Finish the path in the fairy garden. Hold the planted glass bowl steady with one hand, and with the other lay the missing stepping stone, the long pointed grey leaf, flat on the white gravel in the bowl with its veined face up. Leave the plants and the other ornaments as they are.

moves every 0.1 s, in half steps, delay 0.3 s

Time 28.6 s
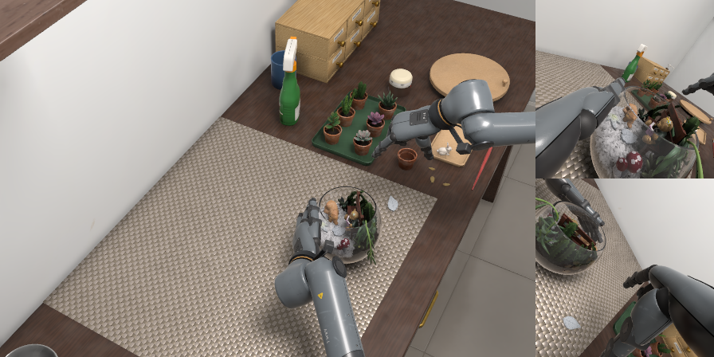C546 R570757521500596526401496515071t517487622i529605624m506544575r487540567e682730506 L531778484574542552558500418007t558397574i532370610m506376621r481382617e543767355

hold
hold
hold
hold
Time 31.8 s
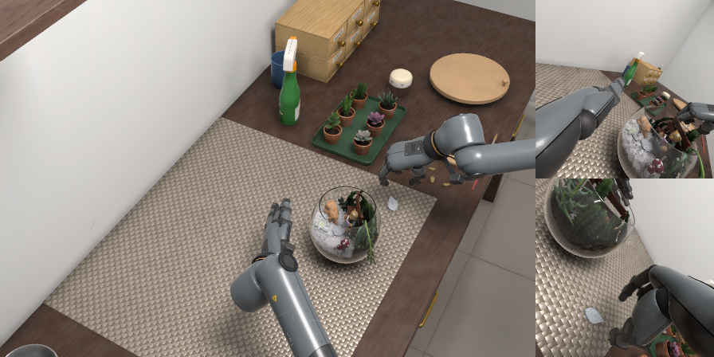C546 R570781521500597526401497514027t517516624i526575625m506544575r487540567e684740504 L516769474579542544548501412025t558397574i532364604m506347602r478356597e539760356

Rt500506499i500496499m500499500 Li500497497
Rt501516498i499487497m500500497r500500498 L500500500i500497496
Rt499500500i500501500m500500499r500500501 Li500497496
R500500500t500497501i501506501m500500501r500500501 Lt502501500i500497496
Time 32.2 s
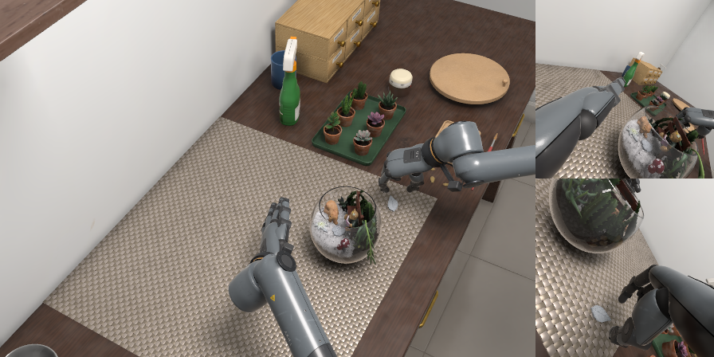C546 R570785521500597526401496514024t517517624i526571625m506544575r487540566e684742504 L516769474579542544548501412026t558397574i533361601m506347602r478356597e538760356

Rt499494501 Lt502504502i500497496
Rm500500501 Lt503504502
Lt520513503
Lt521514504
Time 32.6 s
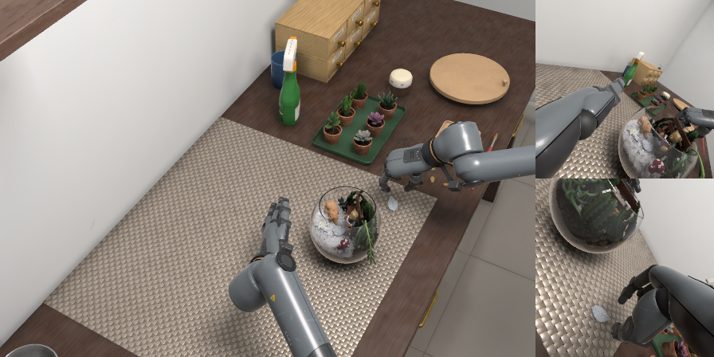C546 R570785521500597526401496514019t517521623i526570625m506543575r487540567e684742504 L516769474579542544548500412027t559397574i533360600m506347602r478356597e539760356

Lt519515504
Lt516518504
Lt514519504
Lt511519504
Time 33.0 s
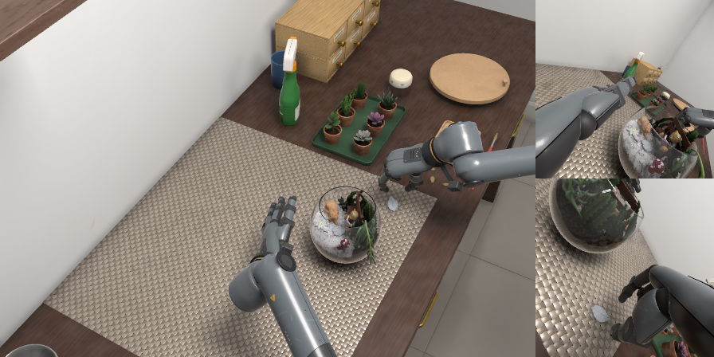C546 R570785521500597526401496514021t517521624i526572625m506543575r487540567e684742504 L516769474579542544548501412040t577410578i533360600m506347602r478356597e539760356

Lt509518505
Lt506517505
Lt505517505
Lt506524504
